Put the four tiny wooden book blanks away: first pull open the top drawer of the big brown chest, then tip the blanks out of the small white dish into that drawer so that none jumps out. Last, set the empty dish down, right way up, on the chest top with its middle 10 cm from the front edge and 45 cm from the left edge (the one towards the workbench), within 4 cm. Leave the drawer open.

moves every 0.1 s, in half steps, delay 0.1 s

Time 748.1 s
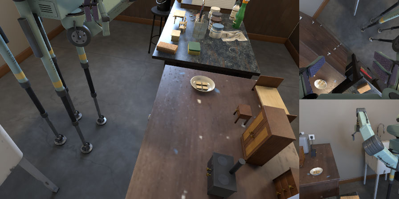C546 R460564396496600495448502586120e491548472

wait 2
R502502499500502500500
R503504496499506498500
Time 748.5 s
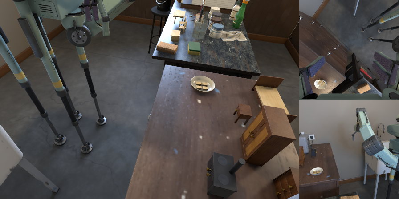C546 R460564396496600495449502586120e491548472

R503506496501510497500e499500498
R504508495501514497500
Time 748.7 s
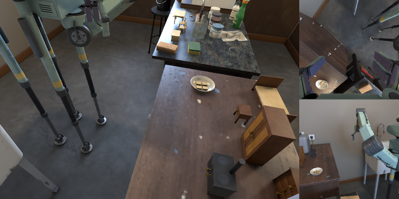C546 R460565396497600495451503587120e491549472

R508510493501516497500e501500497
R510514492500520496500e500498500
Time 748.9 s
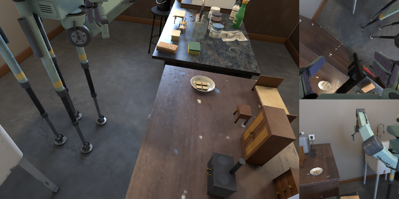C546 R460566396497600495455503589120e491549472

R509516491500526496500e501500497
R510518490502530495500e503504494
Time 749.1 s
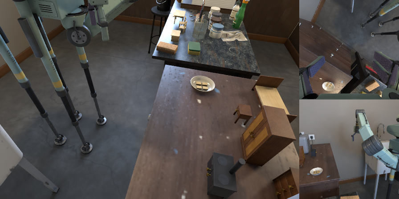C546 R462567394499600496464504593120e491549472

R512520489502532492500e504504491
R514522488502536492500e503504494
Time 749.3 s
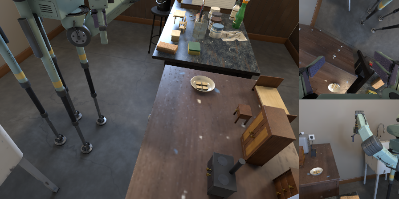C546 R463570393501600497476503597120e491549471

R515524485502540492500e503504494
R515524485502542492500e505504493
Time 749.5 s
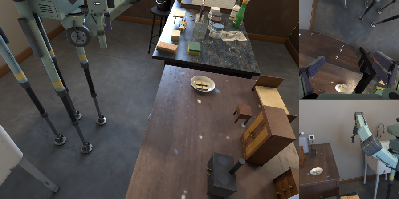C546 R465572392503600497490503599120e492549470

R515528485504546491500e504504491
R517530486506548490500e504504491
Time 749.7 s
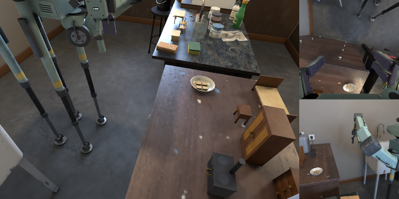C546 R466574390505600498503502600120e492550469

R519530485506552490500e504506491
R519532485509556491500e504506491
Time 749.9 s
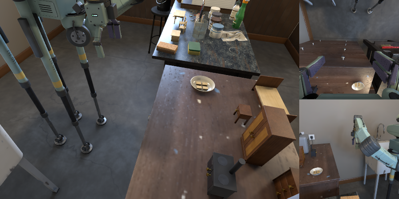C546 R468578389509600499521499598120e493550468

R519534485510558490500e503504489
R518534483510560490500e505506488
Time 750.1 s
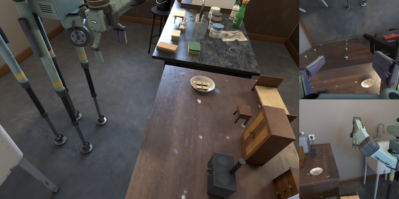C546 R470582387513599500546494588120e493551467

R518536483510562490500e505506488
R519538485513564491500e505506488
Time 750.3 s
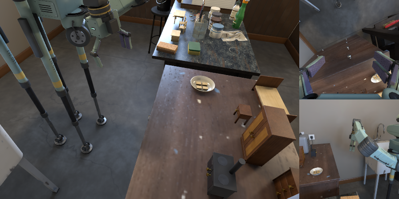C546 R472585385516599501561490579120e494552465

R520536487517566489500e504506486
R519536485517568489500e504506486
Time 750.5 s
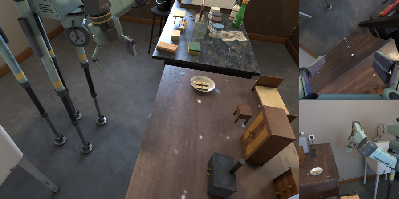C546 R475590383521598502581482555120e494553464

R519538485519570489500e505508488
R518538488520568491500e504508486
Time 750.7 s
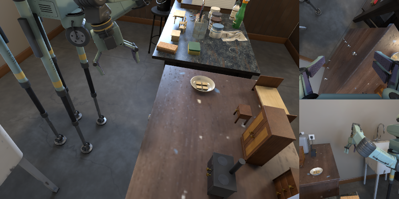C546 R477595382525597503592475530120e495553462

R518538488522570490500e504508486
R518538488525572491500e504506486
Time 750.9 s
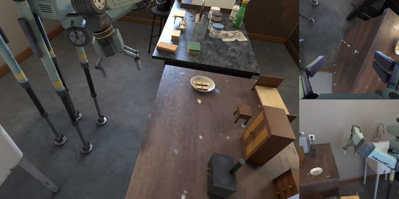C546 R478598381528596503595472510120e495554461

R516538487525572491500e504506486
R514538488526572490500e504508486
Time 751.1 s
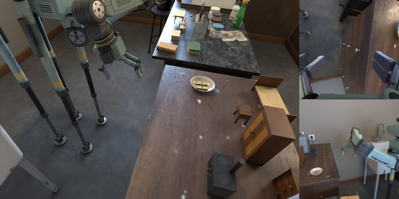C546 R481603379534594504591469473120e496555459

R513536491529570491500e503506489
R515536490530572493500e502508487
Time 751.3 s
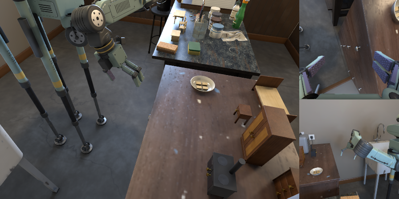C546 R482607377538592504579470447120e496556457

R513534491530570493500e502508487
R511532492530566493500e504508486
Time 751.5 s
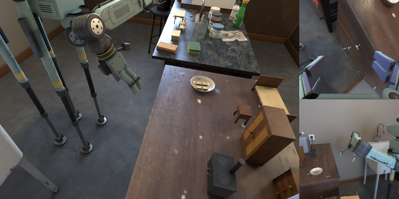C546 R484611376542591504560476424120e497557456

R511532492532566492500e504506486
R509532491532564492500e502506487
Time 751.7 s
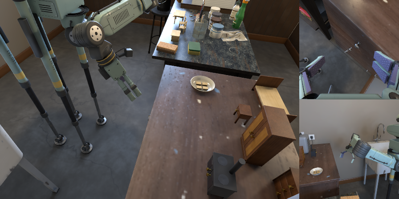C546 R485614376545589504544482412120e497558454

R507532492532562492500e502508487
R508530493533560493500e503508489
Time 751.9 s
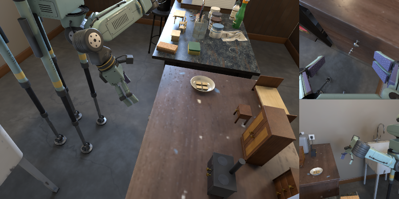C546 R486619374549587504514496401120e497559453

R506526494531558494500e502506492
R505526493530556493500e502506492
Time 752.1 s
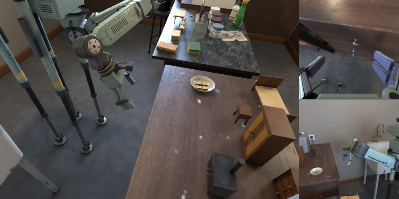C546 R487622374552585503491509401120e498560451

R505526493530554493500e501506490
R503524494528550494500
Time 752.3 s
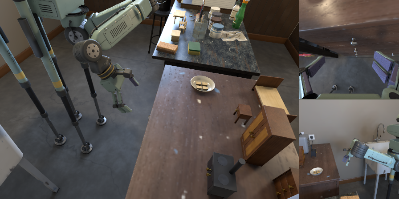C546 R488625373555584501471521407120e498560450

R503522496528546494500
R503520496527542495500
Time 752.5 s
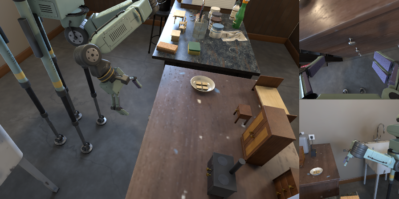C546 R488627372557582500458529414120e498561449

R503518496525540496500
R501516497522536495500
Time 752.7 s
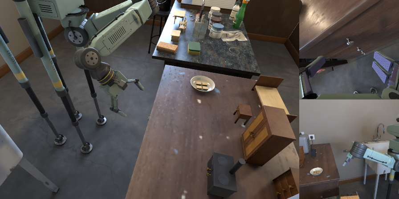C546 R488630372559581499443541429120e498561448

R501514497520532496500
R501514497520530496500
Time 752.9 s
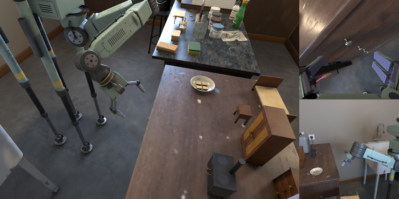C546 R488631371560580498435548441120e498562447

R501512497516524496500
R501510497514520497500e504508495
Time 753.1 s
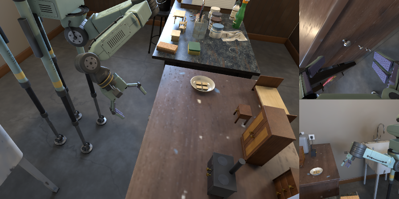C546 R489633371561579498430553452120e498562447

R501508497512518498500
R499508498508514498500
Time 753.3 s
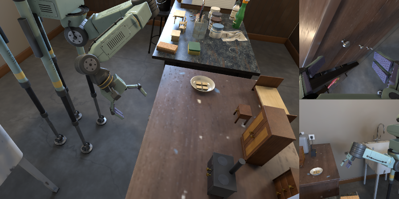C546 R489634371562578497427556460120e498562446

R498504501506510499500
R500502500
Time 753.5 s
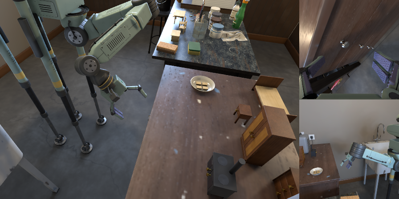C546 R489635371562578497426557464120e498563446

R502500499500502500500
R500500500
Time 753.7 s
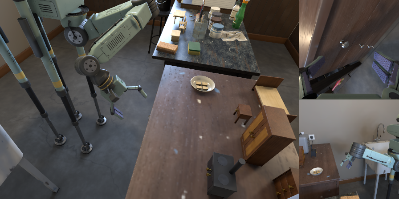C546 R489635371562578496426558467120e498563446

hold
hold
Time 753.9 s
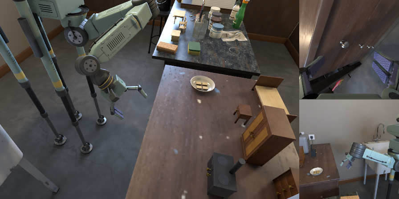C546 R489635371562578496425558467120e499563446

R508506498500500500460e505512502
R517512498500500500460e511526503
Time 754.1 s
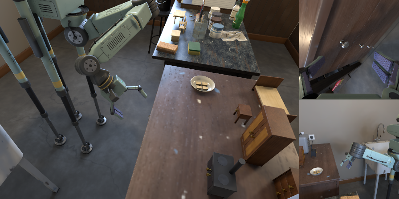C546 R489635371562578496425558467120e499563446

R520514498500500500460e514534504
R519514497500500500460e512528505
